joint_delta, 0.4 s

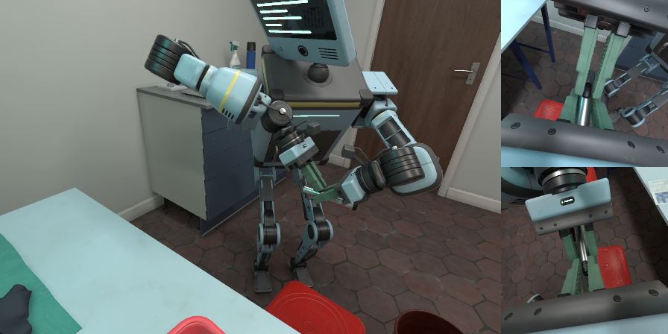R joints -14 139 52 134 66 -33 -121, 480 -80 873, 45 50 -74, 74 -67 0, 12. L joints 101 6 -52 75 -77 97 -65, 485 -73 843, -51 -57 -64, -75 67 0, 23. Torso joints 259. Camera 1066 -348 1222, -89 13 -44, 13 99 3

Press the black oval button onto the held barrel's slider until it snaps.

R493500499501487498508488 L500500500500501500500477
